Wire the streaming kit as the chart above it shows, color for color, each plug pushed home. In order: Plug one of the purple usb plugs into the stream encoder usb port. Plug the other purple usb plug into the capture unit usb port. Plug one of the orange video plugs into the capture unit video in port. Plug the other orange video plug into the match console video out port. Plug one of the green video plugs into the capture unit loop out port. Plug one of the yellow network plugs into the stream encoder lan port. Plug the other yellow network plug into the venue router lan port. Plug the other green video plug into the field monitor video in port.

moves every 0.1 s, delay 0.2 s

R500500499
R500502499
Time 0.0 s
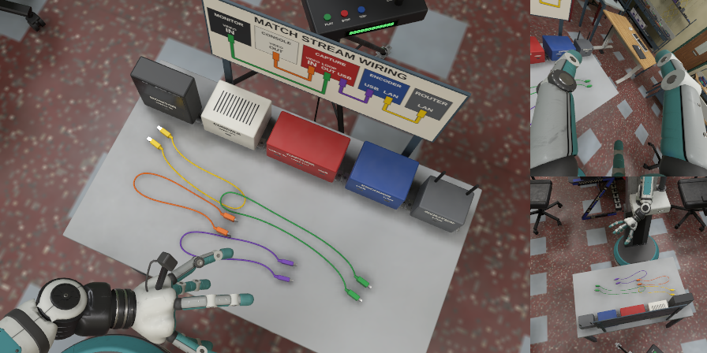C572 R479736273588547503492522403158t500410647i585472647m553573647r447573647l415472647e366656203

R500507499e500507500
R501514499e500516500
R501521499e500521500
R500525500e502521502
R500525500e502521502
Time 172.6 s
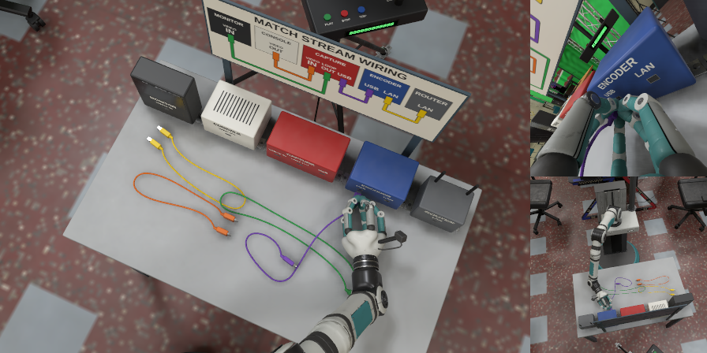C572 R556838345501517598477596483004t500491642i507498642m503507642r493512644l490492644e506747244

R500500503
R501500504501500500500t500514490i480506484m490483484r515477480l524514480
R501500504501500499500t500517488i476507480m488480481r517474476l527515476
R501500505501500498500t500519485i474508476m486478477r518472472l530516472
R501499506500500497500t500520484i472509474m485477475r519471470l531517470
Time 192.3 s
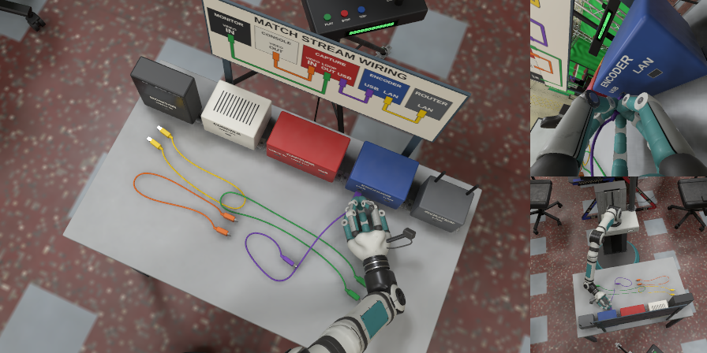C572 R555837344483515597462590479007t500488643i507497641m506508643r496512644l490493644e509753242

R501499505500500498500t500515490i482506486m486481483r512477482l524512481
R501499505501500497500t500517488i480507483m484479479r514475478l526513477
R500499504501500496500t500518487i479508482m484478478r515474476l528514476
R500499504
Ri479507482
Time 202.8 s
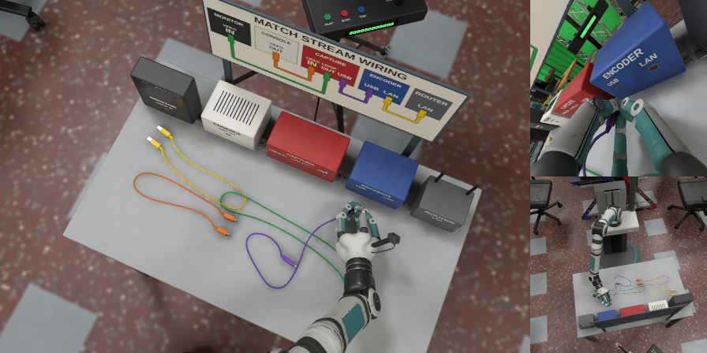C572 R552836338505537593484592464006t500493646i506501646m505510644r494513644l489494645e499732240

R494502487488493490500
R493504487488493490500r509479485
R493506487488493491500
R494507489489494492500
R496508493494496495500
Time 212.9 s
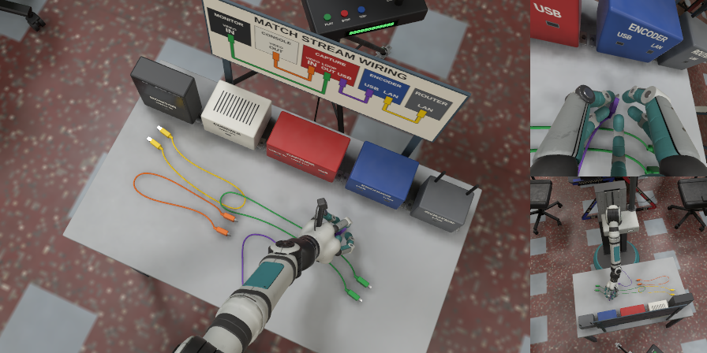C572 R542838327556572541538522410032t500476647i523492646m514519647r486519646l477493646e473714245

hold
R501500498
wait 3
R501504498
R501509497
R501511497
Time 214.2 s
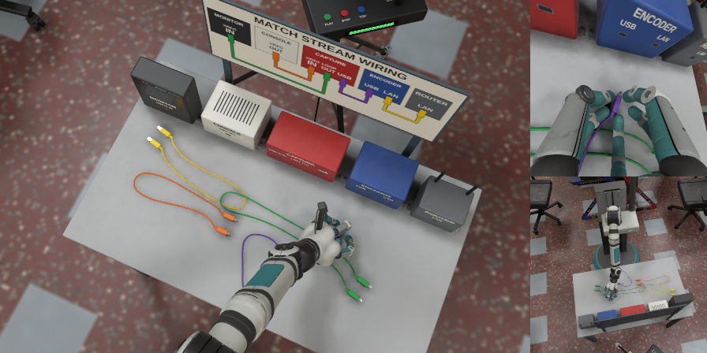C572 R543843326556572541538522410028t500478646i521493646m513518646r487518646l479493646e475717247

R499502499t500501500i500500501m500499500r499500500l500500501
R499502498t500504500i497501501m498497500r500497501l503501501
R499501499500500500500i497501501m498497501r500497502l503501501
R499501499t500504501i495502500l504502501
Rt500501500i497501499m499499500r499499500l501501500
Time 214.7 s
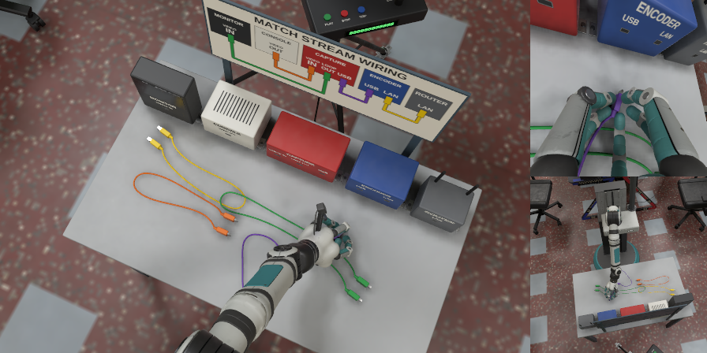C572 R542844325556572541538522410022t500481646i519494647m512516646r491516646l482493646e475717248

Rt500505498i493503497m496495497r502494497l506503497
Rt500509495i488504493m492490493r505489493l512505493
Rt500511494i485505491m491487491r507486491l515506491
Rt500508496i489504493m493490493r506487493
Rt500505498i492503496m495493496r504490495l511505494
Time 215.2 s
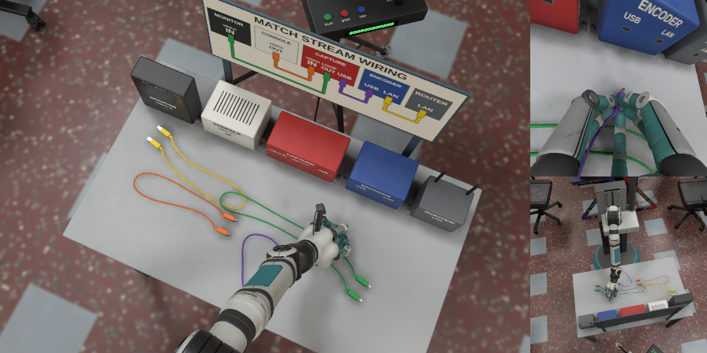C572 R542845325556572541538521410009t500488644i511497644m507510644r494512645l487494645e475717248

Rt500503498i494502497m496495497r502492496l509505495
Rt500503498
Rt500504498r503492496
R501497499
R501494499
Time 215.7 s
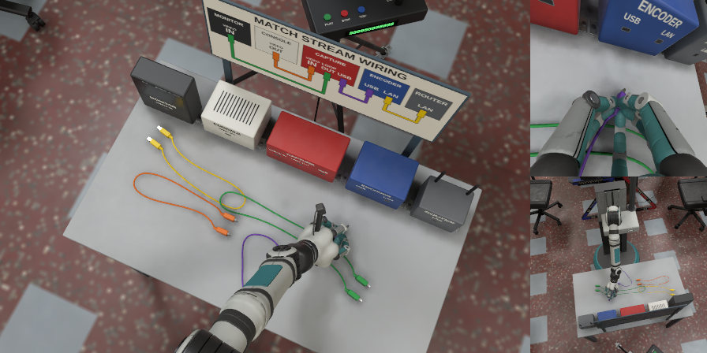C572 R542845325556572541538521410009t500488645i510496644m507509644r495512645l487494646e475717248

R500491499
R500489499
R500486499
R500485499
R500489498
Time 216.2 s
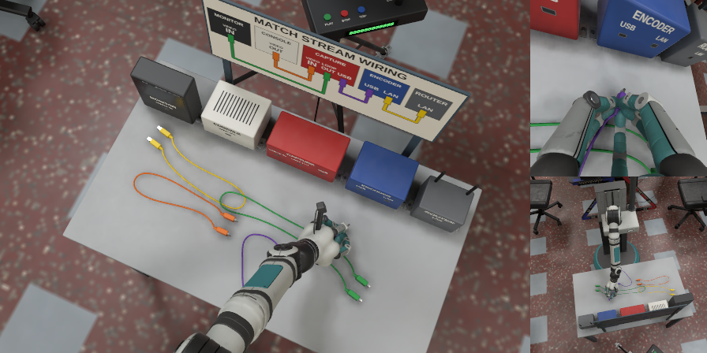C572 R542839325556572541538522410009t500488645i510496644m507509644r495512645l487494646e473715246

Ri493503496m495494496r503491495l510505494
R500499499t500505497i492503496
Rr504490495
R500498500501500502500
R503491501506502510500
R506484503512503519500
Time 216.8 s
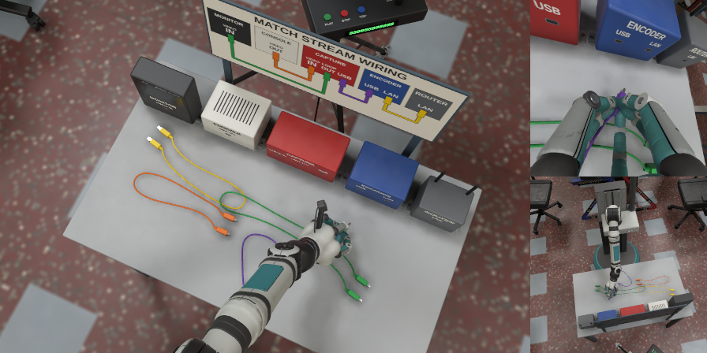C572 R542838325556572541538522410009t500488645i510497644m507509645r495512645l487494646e473713244

R507484503512503522500
R506489503511502521500
R506493505511502522500
R507495505512501524500
R508497504514501524500
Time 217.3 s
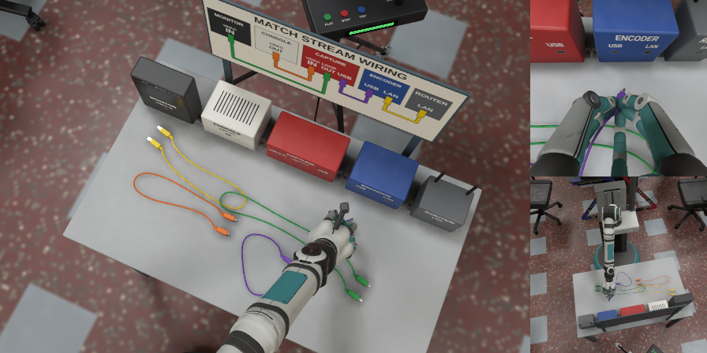C572 R544832328533579552522548415008t500488645i510497645m507509645r495512645l487494646e478712238

R508498503516500522500
R507499504518500520500
R507501505519500520500
R507503506519499519500
R507504506519499518500
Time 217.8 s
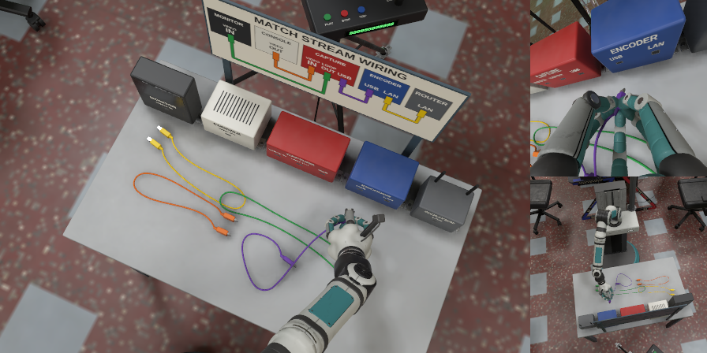C572 R547831331503568573496573432008t500488645i510497645m507509645r495512645l487494646e491719236

R507505507520498517500
R507507507521498516500
R507510508521497515500
R507511509520496513500
R506511510515497508500
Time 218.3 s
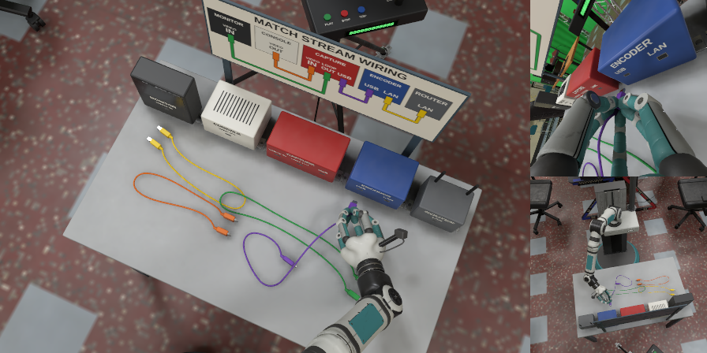C572 R550833336483536592471587461008t500488645i510497645m507509645r495512645l487494646e506739238

R504509509509498503500
R501504505504499501500t500503499i495502497m496495497r502492496l508505496
Rt500502499i496501498m497497498r501494497l506504497
hold
Ri497501498
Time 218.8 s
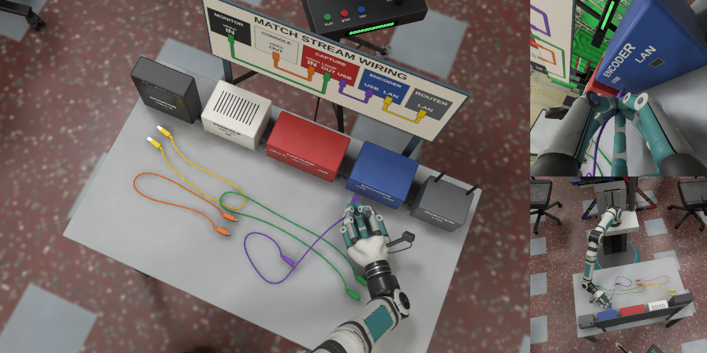C572 R553837340476516596463590476009t500487645i510496645m507509645r495512645l487494646e510753240

Rt500502499i498501499m498498499r501495498l505504497
Rr500495498
R499499500
R499498501t500501500r500495498l504503498
Ri498501499m498498499
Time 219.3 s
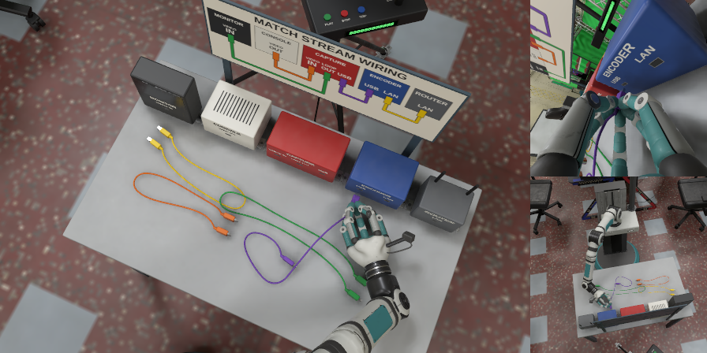C572 R553837340476516596463590476010t500487645i511496645m508510645r494512646l487494646e510753240

hold
R499499499
Ri499501500m499499499r500496499l503503498
R500499500499500499500m499500500r499497499l502503499
R502499501498500498500t500501500i500501500
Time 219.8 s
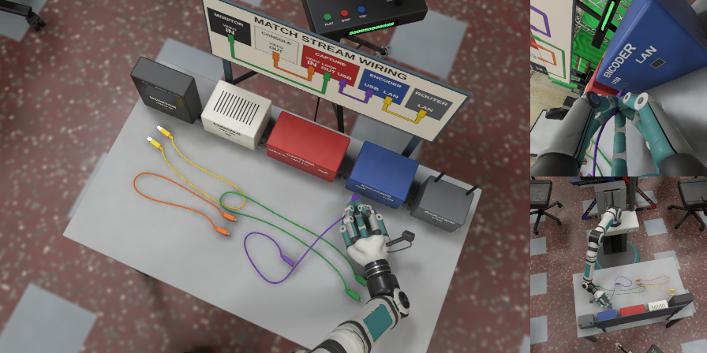C572 R553837340476516596463590476010t500487646i511496645m508510646r494512646l487494646e510753241

R502498502497500498500t500500501r499497499
R501499503
R501499503
R501499502m500499500
R501498502t500501499i499500500
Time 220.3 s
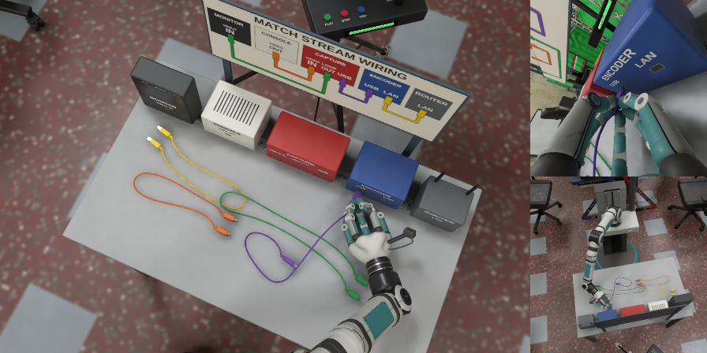C572 R554837342477520595465590473011t500487647i511497646m508510646r494513646l486494647e510752241

R500499502r500497500
R500499502
hold
Rr500496499
hold
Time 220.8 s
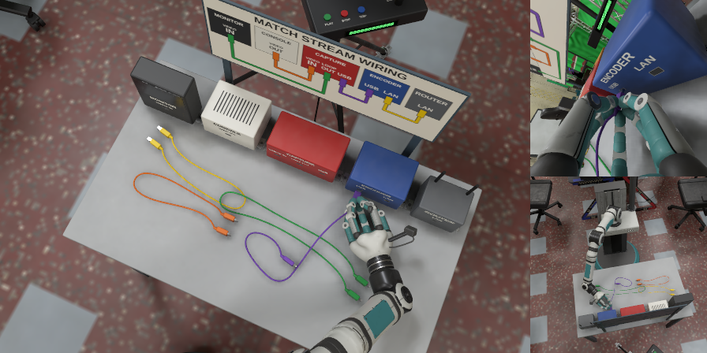C572 R554837343476520595465590473011t500487646i511496646m508511646r493513647l486495647e510753241

hold
R499499499
R498499497
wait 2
R500499500l502502499
R501499501
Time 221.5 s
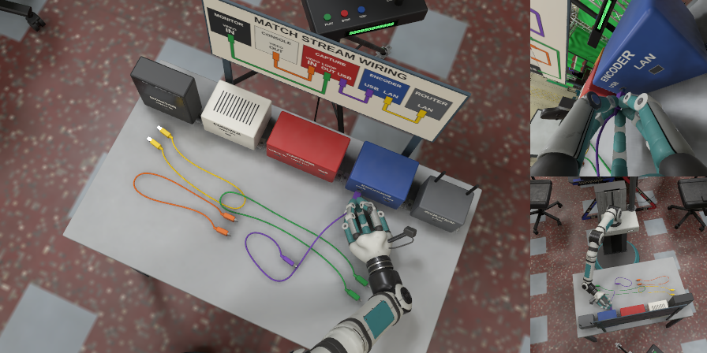C572 R554837342477520595465590473011t500487646i511496646m508510646r493513647l486494647e510753241

R501499502
hold
R500499502
hold
hold
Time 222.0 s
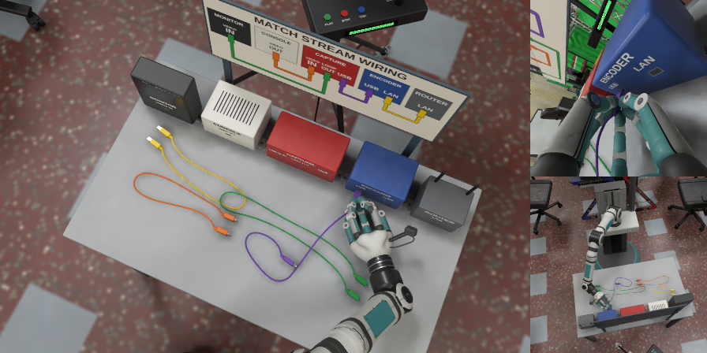C572 R555837343476520595465590473011t500487646i511496646m508510646r493513647l486494647e510753241

hold
R499498500501503493500
R499498500502505486500
R498498500502506483500
R498499500502506482500
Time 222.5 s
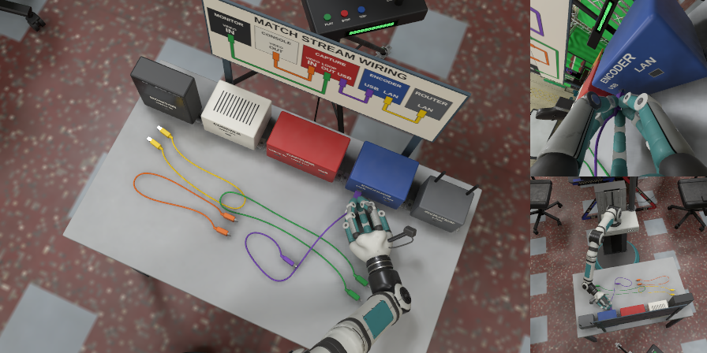C572 R555837343482520596473593475011t500487646i511496646m508510646r493513647l486494647e509751241

R498499500502505482500
R498499500502505482500t500498500i503499500m501502500r498499499l500501499
R498499500503506483500
R499498500502504489500r498498499l500502500
Rt500499501l500503500
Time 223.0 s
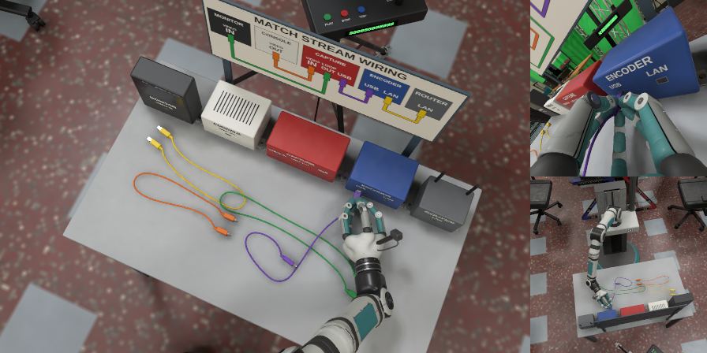C572 R554837342497520598501598480014t500486646i513496646m508511646r492514647l485494647e506745242

Rr499497499
R500499499l501503499
R499498499498500495500l502503499
R498497500496501489500r500496499
R498496500495501485500r500496498
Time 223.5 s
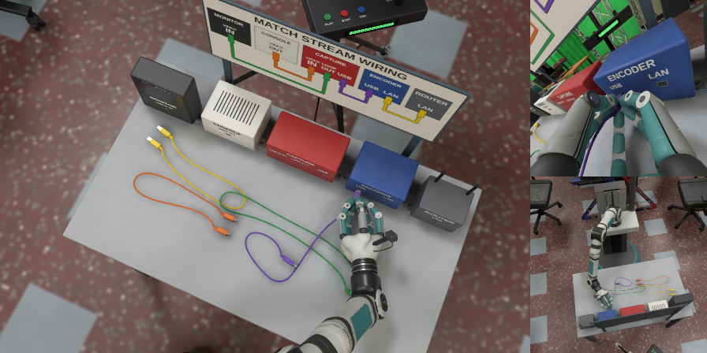C572 R554837342500520598507598480016t500485647i514495646m509512646r491514647l484494647e505744242

R498497500495501484500r500495498
R499497500494501483500l503504498
R498497501494501484500
R498497501494501484500r501494498
R498498501495501484500l503504498
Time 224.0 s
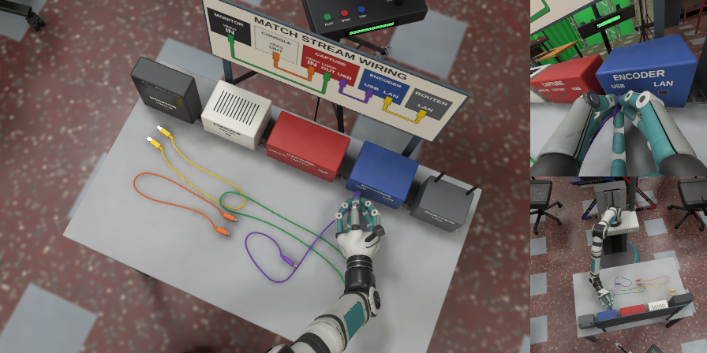C572 R554836342508529595534589470015t500485647i514495646m509512646r490514647l485494647e501737243

R499498500496501488500
hold
Rr500494498l504505498
hold
hold
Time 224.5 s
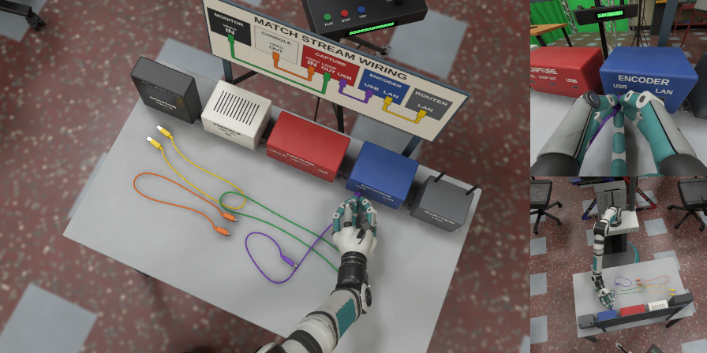C572 R553836342514533593548580464015t500485647i514495646m509512646r491513647l485494647e498734243

R500499500502501505500r501493497
R501499500504503512500
R502500500505505516500l505506497
R502500500506505517500
R502500500506505518500
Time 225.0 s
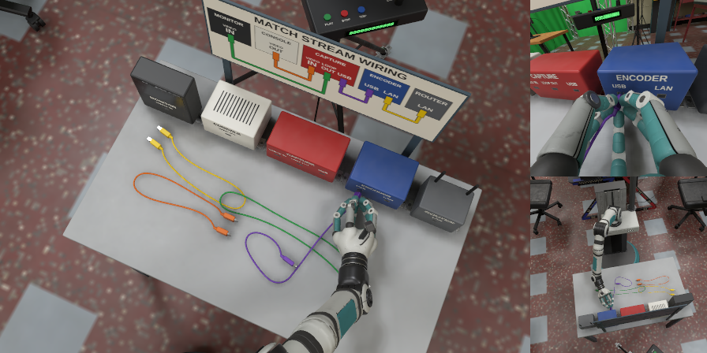C572 R554836342514531594535587466015t500485647i514495646m509512646r491513647l485495647e499735243

R502500500506505518500
R501499500506505517500r499492498
R502500500506505517500r499492497
R502500501506505518500
R501501501506505518500r499492497l506505496
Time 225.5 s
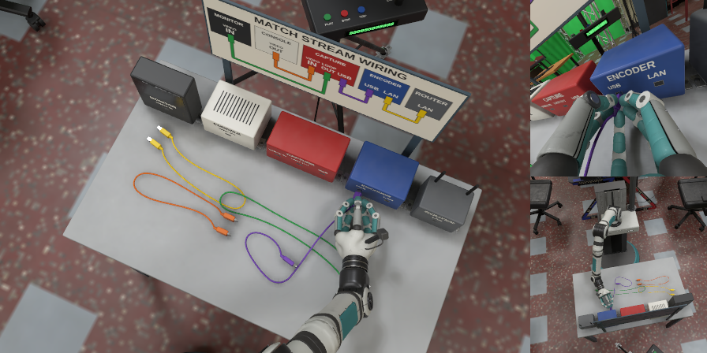C572 R554837342513526596503596474015t500485647i514495646m509512646r492513647l485495647e501738243

R501500501506505517500
R501501501505504517500r498491497
R501500500504503513500l506506497
hold
Rr497491498
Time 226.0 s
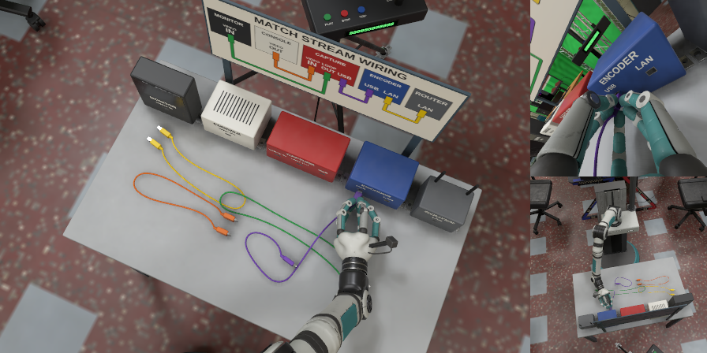C572 R554838342513521597474595483014t500485647i514495646m509512646r492513646l485495647e502740244

hold
R501499501
Rr497491497l507506496
R500499500
R499498499l507507496
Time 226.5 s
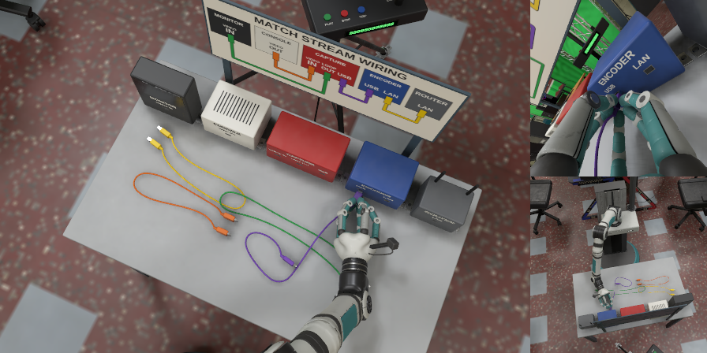C572 R554838342513521597473595483014t500485647i514495646m509512646r492513647l485495647e502741244

R498498498
R497498497
R497499496r496491497
Rl507508495
R499499499
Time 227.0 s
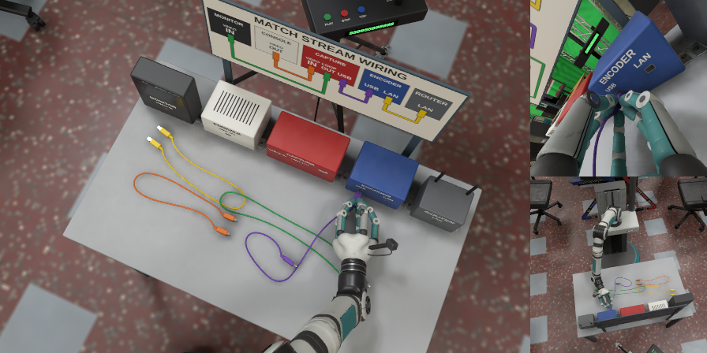C572 R553837341513521597473595484014t500485647i514495646m509512646r492512647l486494647e502740244

Rl506509495
hold
hold
R500499499501499501500
R501498499501497502500l506510495
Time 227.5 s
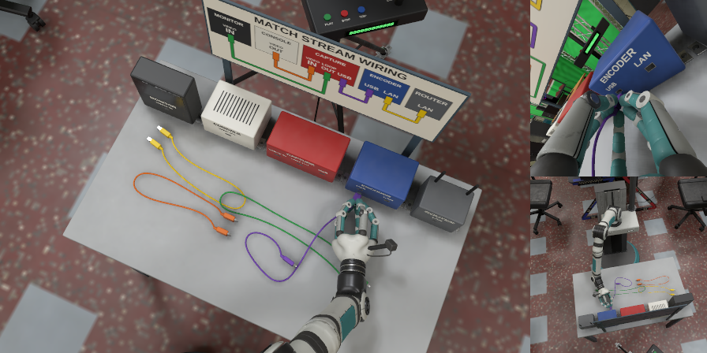C572 R553837341513521597472595484014t500485647i514495646m509512646r492512647l486494647e502740244

R501498499502495503500r496491497
R501498499502494503500
R501499498502494502500
R501498498503495502500l506511495
R500498499502496502500r496490497
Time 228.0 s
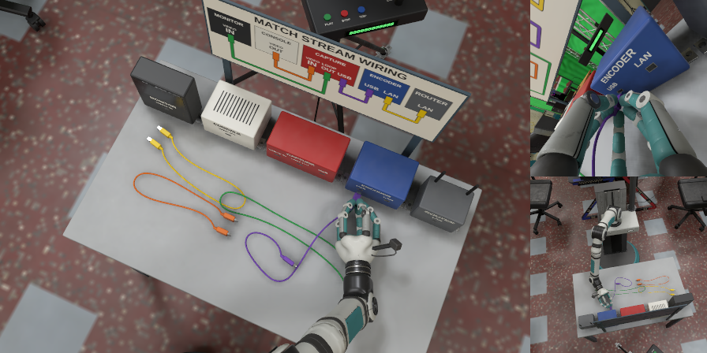C572 R554837341504518598470594484014t500485647i514495646m509512646r491513647l486494647e504743243

hold
hold
R500499500500500499500
R501499502
R501499503l506511495
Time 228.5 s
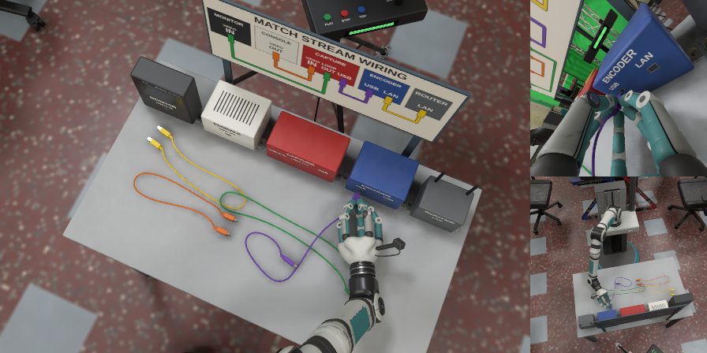C572 R554837341500517599469594484015t500485647i514495646m509512646r491513647l486494647e505744242

R500499502
R500499502l506512494
hold
R501499502r496489496
hold
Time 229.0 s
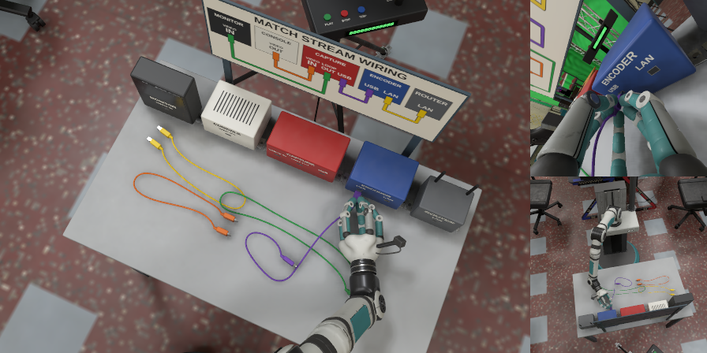C572 R554837342500517599469594484015t500485647i514495646m509512646r491513647l485495647e505745243

Rl507512494
Rr496488496
R500498501
Rr497487496l508512494
hold
R499499501500505500500
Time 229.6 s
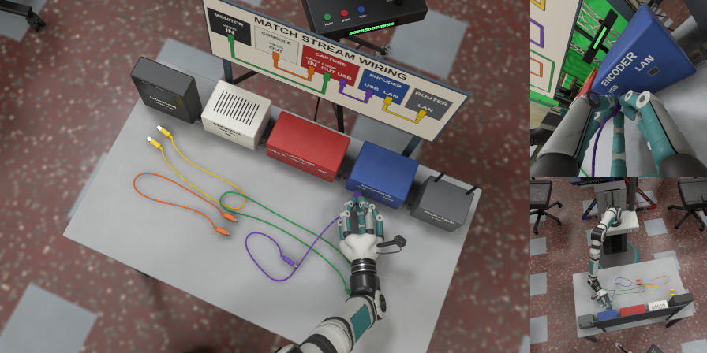C572 R554837343500517599469594484015t500485647i514495646m509512646r491513647l485495647e505745243

R499499500500510500500
R498498500500513500500r497486496l509512494
R499499500499513500500
R498499500499513500500
R499499499500513500500r498486495l510512493
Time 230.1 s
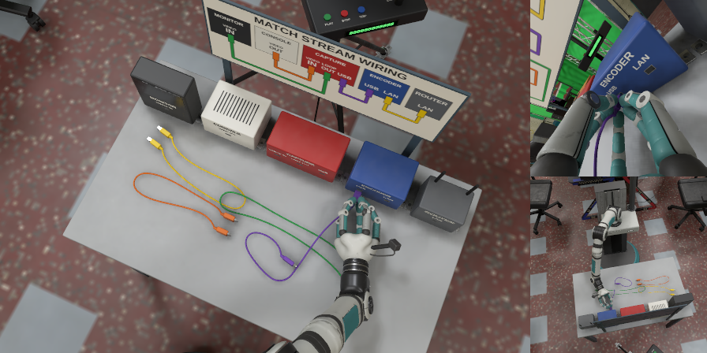C572 R554837342515517597467594489015t500485647i514495646m509512646r490513648l484495647e502741245

R500499500500508500500
R501499500r498486494
hold
Rl510512492
R501499501500501500500
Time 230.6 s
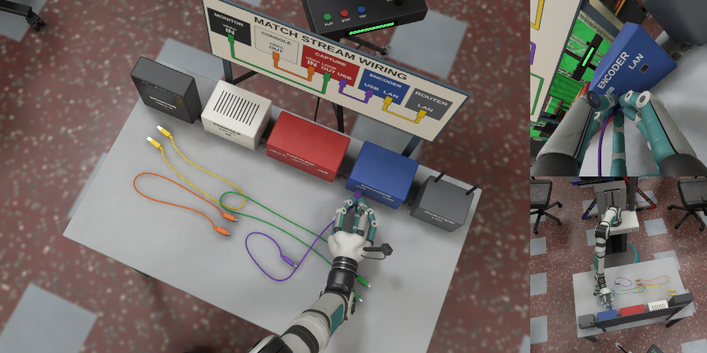C572 R554837342526518595466594492015t500485647i514495646m509512646r491513647l485495647e499739246

R501499501500501501500r498485493l510512492
R501499501500501503500
R501500501500501504500r497485494
R502500502500501504500l509513493
R502500502500501502500r496485494
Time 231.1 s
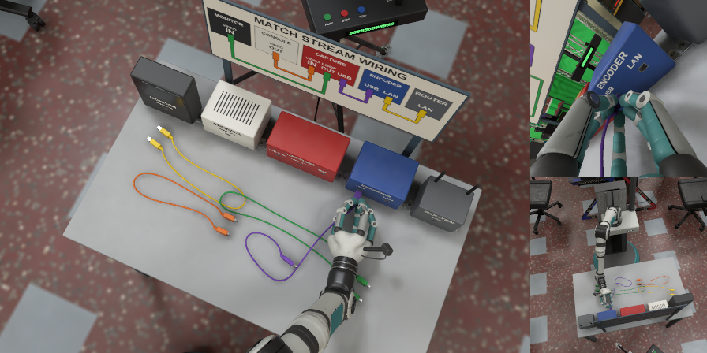C572 R554837342526519595462592492014t500485647i514495646m509512646r492512646l486494646e499738246

Rl509514493
R501499503r495485494
hold
hold
Rr494485495
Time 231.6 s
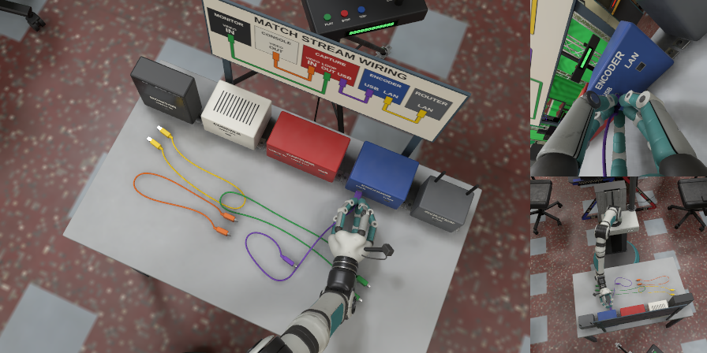C572 R554838342526519595461592492014t500485647i514495646m509512646r493513646l486494646e499739246

Rl509515493
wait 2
Rr494484495
Rr493484495
Rl509516493
R501498502500502500500r493484495
R500498503500505499500
